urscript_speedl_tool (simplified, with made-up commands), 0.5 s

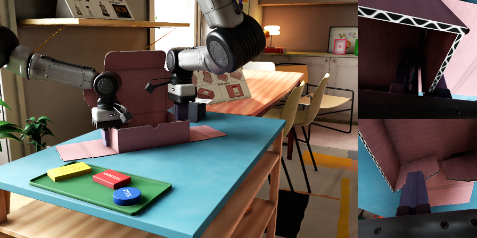R 9 262 1077, 1 100 -3, -42 3 91, 0. L -205 324 1010, 0 100 1, -89 0 -46, 20. Base. Camera 341, 0 25 97, 100 0 0

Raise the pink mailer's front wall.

right: speedl(in_tool([0.000, 0.000, 0.000, 0.00, 0.00, 0.00]), a=5)
right: rq_move(255)
left: speedl(in_tool([0.000, 0.000, 0.000, 0.00, 0.00, 0.01]), a=5)
left: rq_move(255)
set_base([0.000, 0.000, 0.000])
